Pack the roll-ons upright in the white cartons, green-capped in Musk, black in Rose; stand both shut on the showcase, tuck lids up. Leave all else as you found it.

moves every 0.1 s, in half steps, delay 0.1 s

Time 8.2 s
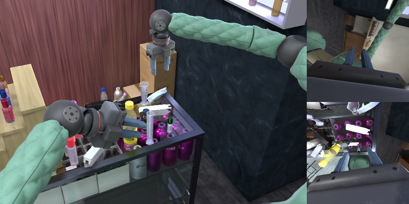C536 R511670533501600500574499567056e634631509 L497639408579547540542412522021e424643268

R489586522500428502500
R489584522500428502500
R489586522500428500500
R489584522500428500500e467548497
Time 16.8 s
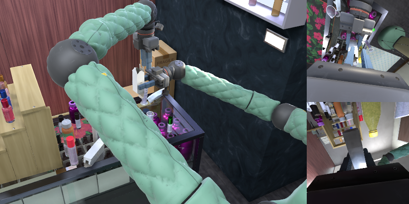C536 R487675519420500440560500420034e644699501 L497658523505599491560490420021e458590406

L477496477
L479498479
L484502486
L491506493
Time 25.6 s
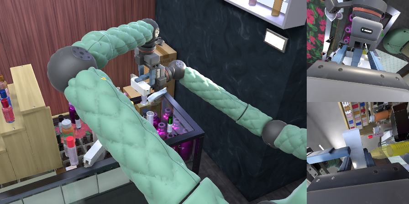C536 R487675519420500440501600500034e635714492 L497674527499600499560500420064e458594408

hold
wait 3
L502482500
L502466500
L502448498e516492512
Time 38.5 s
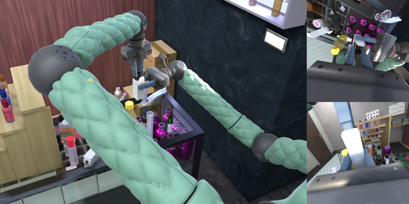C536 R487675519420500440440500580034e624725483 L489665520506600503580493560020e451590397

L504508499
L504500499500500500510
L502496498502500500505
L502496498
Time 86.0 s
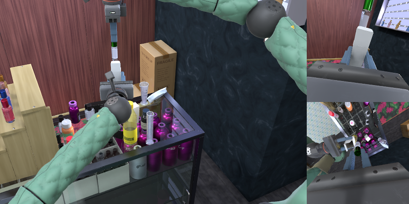C536 R469618505500600500488500599020e593587481 L470650498488500599599500512034e417677337

R505506481502500500500
R507514467504500499500
R509512462
R510502468
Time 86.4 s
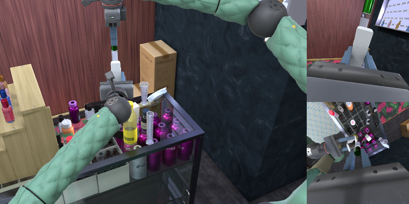C536 R470621499500600502488498599020e595587482 L470650498488500599599500512034e417677337

R508498471
R508498473
R511498476e491502495
R513498480e493502497
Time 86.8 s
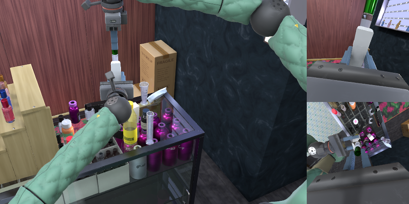C536 R471621494500600502488498599020e597586482 L470650498488500599599500512034e417678337

R509496480
R501496480
R494496489
R490498497
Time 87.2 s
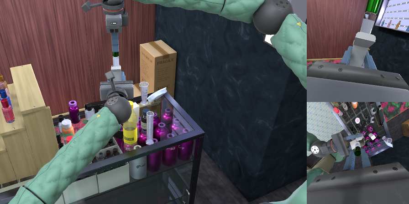C536 R471621491500600502488498599020e597585482 L470650498488499599599500512034e417678337

R494500511
R501500518
R509504519
R512512510
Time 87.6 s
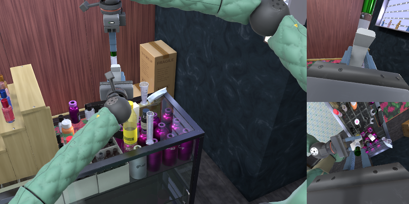C536 R470622494500600501488499599020e596587482 L470650498488500599599500512034e417678337

R508530503
R502544500498500500500e483534508
R502554500494500499500e481540511
R502554502494500499500e483542510
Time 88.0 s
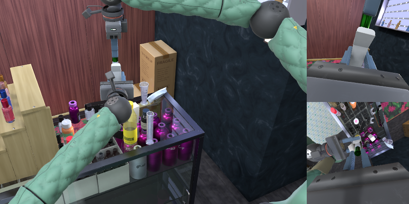C536 R470631495500600500488500599020e597591485 L470650498488500599599500512034e417678337

R504548501494500501500e486542512
R504542499492500501500e483542510
R504526499
R504516497
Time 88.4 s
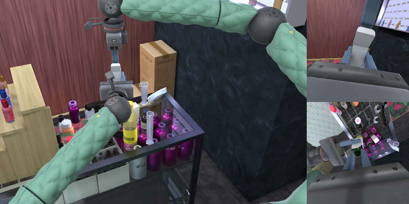C536 R470641495500600495488505599020e597596488 L470650498488500599599500512034e417678337

R504506497500500500500
R504502497500500500510
R502498500500500500505
hold
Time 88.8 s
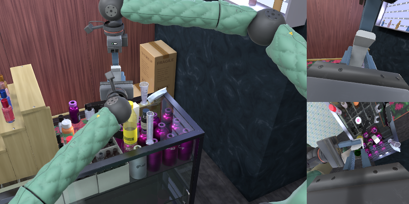C536 R470642495500600495488505599030e597597488 L470650498488500599599500512034e417678337

hold
R504494497
R504482497506500501500
R504470499512496502500
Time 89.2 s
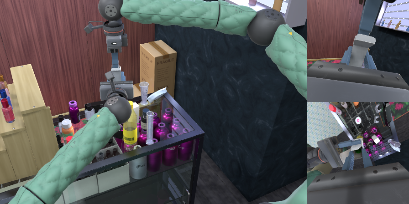C536 R470641495500600496488504599025e597596488 L470650498488500599599500512034e417678337

R504472501510466503500
R503480504504432501500e481516497
R503494504500406500500e478526501
R502496500500392500523
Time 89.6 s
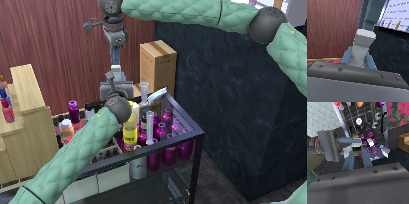C536 R470637496499600501448499586025e597596488 L470650498488500599599500512034e417678337

R504498499502384500500e479536505
R504500497502384500500
R504498497502386500500e480530501
R504500497502392498504
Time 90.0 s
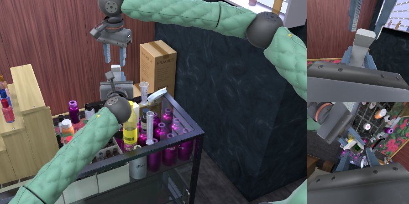C536 R470638496499600501402499519048e597601490 L470650498488500599599500512034e417678337

R504498499502430500500
R504500497500472500500
R504508499
R504518499
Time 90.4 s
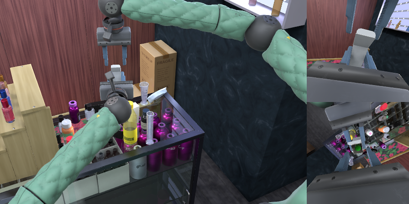C536 R470639496499600501401500487052e596603490 L470650498488500599599500512034e417678337

R502518500e486516498
R502508500500500500460
R504500497500500500460
R504498497500500500460
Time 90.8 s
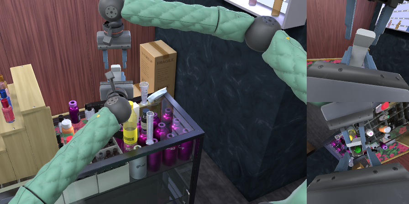C536 R470642496500600501401500488032e597604491 L470650498488500599599500512034e417677337

R504496497500500502478
hold
hold
hold
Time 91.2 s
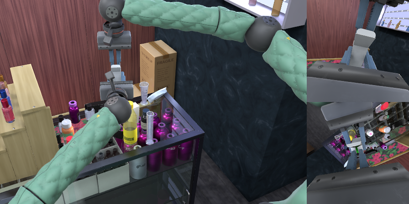C536 R470642496499600501401499488010e597604491 L470650498488500599599500512034e417677337

R502502498
R502508498
R504508499
hold
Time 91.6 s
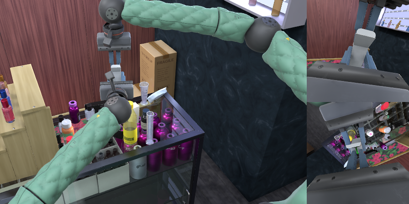C536 R470643496499600501401499488010e597605491 L470650498488500599599500512034e417678337

R504498499
R504494499
R504486497
R504478497
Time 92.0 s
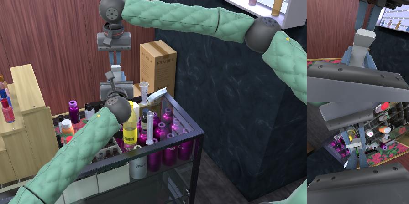C536 R470642496499600501401499488010e597605491 L470650498488500599599500512034e417677337

R504476497
R504478497500500500540
R504486497500500500540
R504494499500500500540
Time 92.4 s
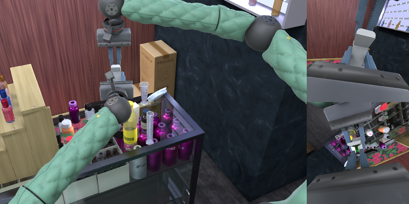C536 R470638495499600501401499488035e597603490 L470650498488499599599500512034e417677337

R504498499500500500535
hold
hold
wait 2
R505494491500536500500e484498490
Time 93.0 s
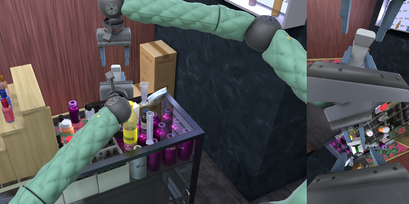C536 R470639495499600501401499488070e597603490 L470650498488500599599500512034e417677337

R506494487500572500500e486490488
R504492485500596502500e486488488
R505494489498610502500e486490490
R505496491498616502500e486490490
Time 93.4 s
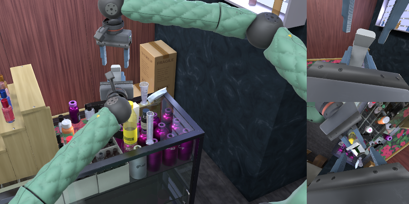C536 R470638493499600501408499539070e597599489 L470650498488499599599500512034e417678337

R505496493498616500500e486488488
R503496492498616500500
R503498492496608501460e484494488
R503498493486568498460e479512493
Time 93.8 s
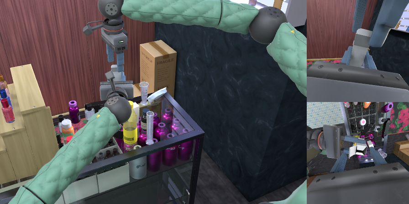C536 R471638492500600500468499595070e598594487 L470650498488500599599500512034e417678337

R506494497471524496460
R504498499463504495464
R504500499461500495500
R504500497461498495500
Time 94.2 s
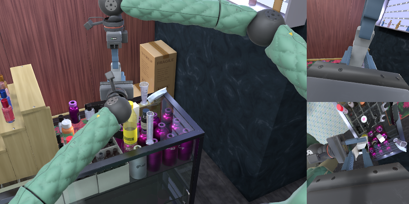C536 R471638491502598480488520597018e595601489 L470650498488500599599500512034e417678337

R506496497465498497496e459548498
R504496497477500497500
R503496495490500499500
R504500497486500498500
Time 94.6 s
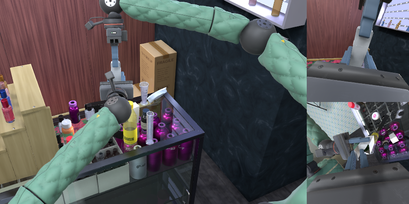C536 R471638491504592460489540591014e593607489 L470650498488500599599500512034e417678337

R504502501475500497500
R503508504467500497500
R503506506465500497500 L502498502
R503504510467500497500
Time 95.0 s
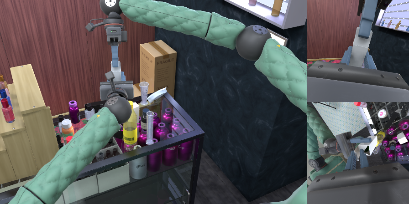C536 R471639492506583444490556582014e589616490 L470650498488500599599500512034e417678337

R502496512469500496500
R502494512481500497500
R504494512496500499503
R504496514521500503500e477480483
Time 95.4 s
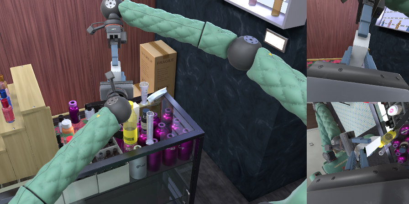C536 R470639495508571430491570571014e584621488 L470650498488500599599500512034e417677337

R502498516543500506500e494456487
R502494514560500508500e508438489
R503496508562500507500e517438490
R503496506555500506500
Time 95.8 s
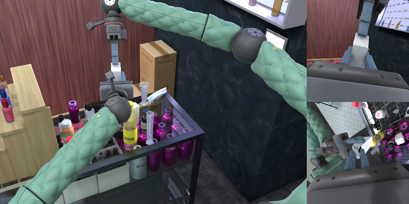C536 R470639498505590456489544589017e590607488 L470650498488499599599500512034e417678337

R503500504547500505500
R503500504543500506500
R502498502541500506496
R504496497527500504500e496478488
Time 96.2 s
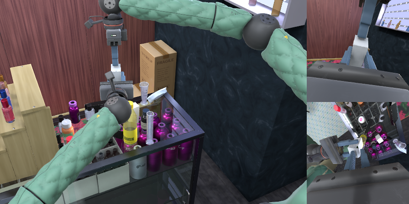C536 R470640499501599490488510599017e596598488 L470650498488500599599500512034e417678337

hold
R504498497
hold
hold
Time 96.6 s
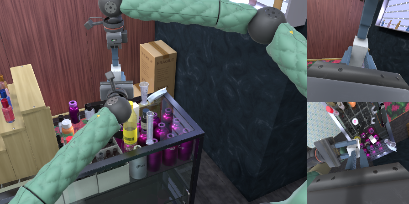C536 R470640499500600498488502599013e597595487 L470650498488500599599500512034e417678337

hold
hold
hold
hold
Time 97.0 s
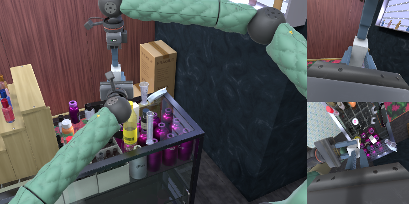C536 R470640498500600497488503599013e597595487 L470650498488500599599500512034e417678337

hold
R505496495498502500500
R505496491494502501500
R505496489486500498500
R505498489479500497500
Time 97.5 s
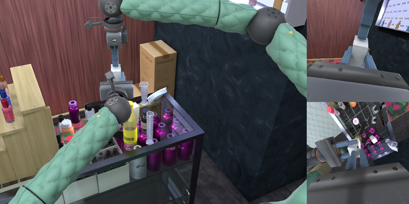C536 R470640498500600495489505599013e596597488 L470650498488500599599500512034e417678337

R505502493482500499500
R504504497490500499500
R503500495494500499500
R503500493
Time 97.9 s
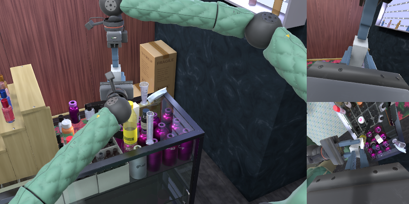C536 R470641497501599484489516598013e595600488 L470650498488499599599500512034e417678337

R503504495510500503500
R504506497523500503500
R504502497527500502500e492480487 L504496501500500500500
R504500497523500503500
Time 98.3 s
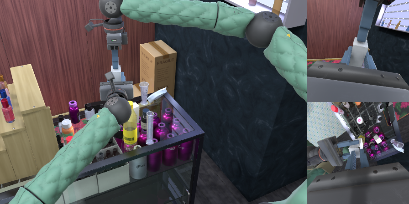C536 R470642497500600493489507599013e597597488 L470650498488499599599500512034e417678337

R502500502
R503500506
R503502508500500500500
R503502504
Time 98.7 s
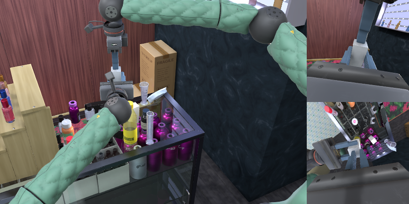C536 R470642497499600500488499599013e598595488 L470650498488499599599500512034e417678337

hold
R504496497
R503488495
R505480491
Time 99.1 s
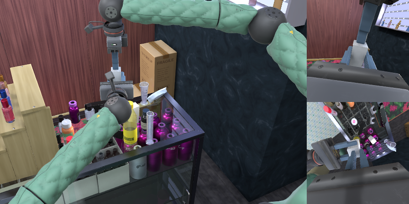C536 R470642498500600501488499599013e597595487 L470650498488499599599500512034e417678337

R506482485
R505490481500500500540
R504496487500500500540
R503496493500500500540
